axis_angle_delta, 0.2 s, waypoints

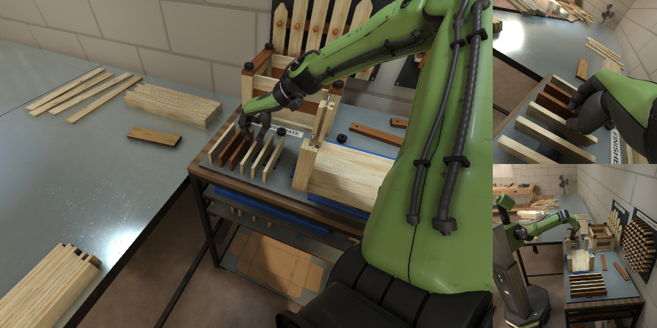R 522 -357 940, -1 11 -99, 85 53 5, 14, tips 15 32 125, 23 61 125, 6 62 125, -10 41 66. Base. Head -35 47. Camera 115 -47 1370, 56 -39 -73, -58 -82 0

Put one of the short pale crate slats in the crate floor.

position: 0.0 0.1 -1.3; rotation: -0.89 -0.15 -0.43 2.3; gripper: 1.4; thumb: 0.0 0.0 0.0; index: 0.0 0.0 0.0; middle: 0.0 0.0 0.0; ring: 0.0 0.0 0.0
base: 0.0 0.0 0.0
